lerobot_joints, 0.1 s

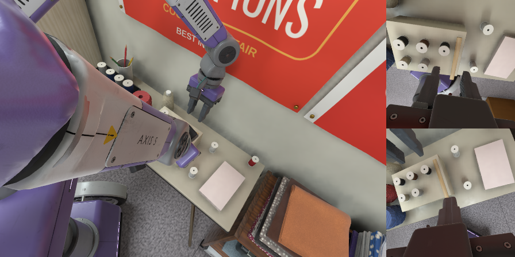R joints -42 46 -9 115 -26 4 26, 419 143 237, 31 38 -87, 58 -80 -14, 0. L joints 6 42 -12 89 -9 53 34, 476 281 206, -13 -11 -99, 67 -74 0, 36. Torso joints 193. Camera 345 -87 667, 20 55 -81, 98 -14 15
{"right_j1.pos": -42.3, "right_j2.pos": 46.0, "right_j3.pos": -9.2, "right_j4.pos": 114.6, "right_j5.pos": -25.9, "right_j6.pos": 3.7, "right_j7.pos": 25.6, "right_grip.pos": 0, "left_j1.pos": 6.3, "left_j2.pos": 42.1, "left_j3.pos": -11.9, "left_j4.pos": 89.0, "left_j5.pos": -9.0, "left_j6.pos": 53.2, "left_j7.pos": 33.5, "left_grip.pos": 39, "t1.pos": 193.4}

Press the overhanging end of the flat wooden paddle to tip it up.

{"right_j1.pos": -44.6, "right_j2.pos": 50.7, "right_j3.pos": -13.0, "right_j4.pos": 117.6, "right_j5.pos": -28.2, "right_j6.pos": -9.9, "right_j7.pos": 22.6, "right_grip.pos": 0, "left_j1.pos": 5.9, "left_j2.pos": 44.5, "left_j3.pos": -11.9, "left_j4.pos": 86.8, "left_j5.pos": -7.5, "left_j6.pos": 53.3, "left_j7.pos": 36.3, "left_grip.pos": 39, "t1.pos": 193.4}
